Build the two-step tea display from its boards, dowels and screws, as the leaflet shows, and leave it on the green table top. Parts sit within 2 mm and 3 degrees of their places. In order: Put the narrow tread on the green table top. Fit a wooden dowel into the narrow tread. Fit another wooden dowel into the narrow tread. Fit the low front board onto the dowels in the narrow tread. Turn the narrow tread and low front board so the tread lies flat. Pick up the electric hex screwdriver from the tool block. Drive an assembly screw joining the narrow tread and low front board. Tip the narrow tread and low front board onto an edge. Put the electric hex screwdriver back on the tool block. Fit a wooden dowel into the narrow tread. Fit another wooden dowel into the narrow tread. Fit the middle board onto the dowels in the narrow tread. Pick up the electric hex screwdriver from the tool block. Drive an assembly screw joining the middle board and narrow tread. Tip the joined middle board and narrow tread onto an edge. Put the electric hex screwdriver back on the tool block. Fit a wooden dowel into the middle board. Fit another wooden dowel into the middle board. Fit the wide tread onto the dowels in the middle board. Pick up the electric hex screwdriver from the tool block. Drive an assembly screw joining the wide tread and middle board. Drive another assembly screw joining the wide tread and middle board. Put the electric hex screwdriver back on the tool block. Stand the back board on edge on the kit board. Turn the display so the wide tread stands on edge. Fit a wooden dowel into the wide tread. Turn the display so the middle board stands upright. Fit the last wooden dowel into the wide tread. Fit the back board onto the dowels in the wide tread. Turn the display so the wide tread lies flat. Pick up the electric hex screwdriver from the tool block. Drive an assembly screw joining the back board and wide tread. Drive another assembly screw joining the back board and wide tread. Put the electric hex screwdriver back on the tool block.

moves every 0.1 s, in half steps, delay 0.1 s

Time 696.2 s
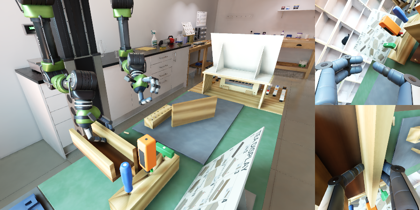C527 R447604384543590509558464574012t500485645i512514647m488514647e372564451 L495570403554519418452587489020t500519629i512482630m488482630e449565530

L502530516497474536500
L500530516497472536500
L495532517498474536500
L493532517498474536500
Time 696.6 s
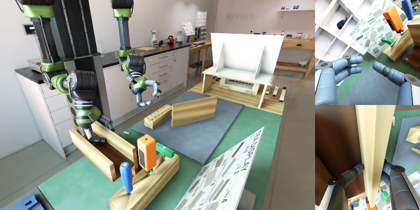C527 R447604384543590509558464574012t500485645i512514647m488514647e372564451 L496575406561531427436574477020t500519629i512482630m488482630e449565530

L491536519500474536500
L489536519500472536500
L485538518500474538500
L483538518500474536500
